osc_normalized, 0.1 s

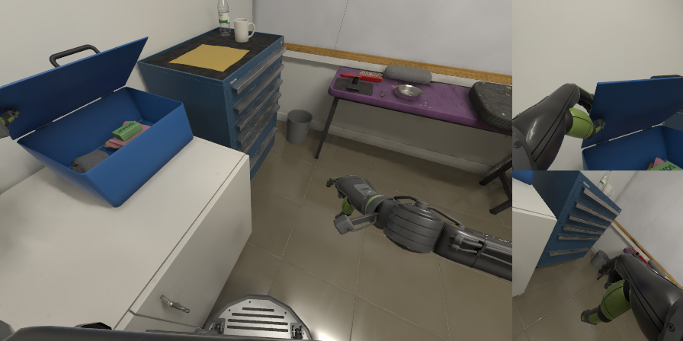R 400 -197 62, 28 8 -96, 94 16 29, 54, tips 15 -1 125, 15 94 125, 7 43 74, -10 41 66, -21 39 60. L 448 562 292, 87 20 -45, -26 -59 -76, 0, tips 15 -40 123, 23 -56 124, 6 -56 124, -10 -42 56, -22 -42 51. Base. Head 3 49. Camera 98 6 519, 66 3 -75, 5 -100 0

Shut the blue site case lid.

[0.000, 0.000, 0.000, 0.000, 0.000, 0.000, -0.13, 0.000, 0.000, 0.000, 0.000, 0.000, 0.000, 0.000, 0.000, 0.000, 0.000, 0.000, 0.000, 0.000, 0.000, 0.000, -0.003, -0.009, -0.014, 0.010, 0.002, -0.004, 1.00, 0.000, 0.000, 0.000, 0.000, 0.000, 0.000, 0.000, 0.000, 0.000, 0.000, 0.000, 0.000, 0.000, 0.000, 0.000, 0.000, 0.000, 0.000, 0.000, 0.000]
